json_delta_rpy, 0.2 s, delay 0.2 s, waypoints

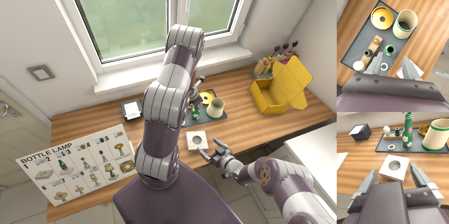R 350 177 110, 15 87 -47, 99 -17 0, 94. L 446 369 189, 42 -2 -91, -6 -100 -1, 54. Base. Head 50 56. Camera -11 58 897, 36 43 -83, 76 -64 0

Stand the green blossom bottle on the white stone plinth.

{"right": {"position": {"x": 0.0, "y": -0.3, "z": -0.4}, "rotation": {"roll": -0.4, "pitch": 0.3, "yaw": -0.1}}, "left": {"position": {"x": 6.1, "y": 8.5, "z": 3.9}, "rotation": {"roll": 0.2, "pitch": -0.3, "yaw": 0.3}}, "base": {"forward": 0.5, "left": -0.2, "turn_left": 0.0}}
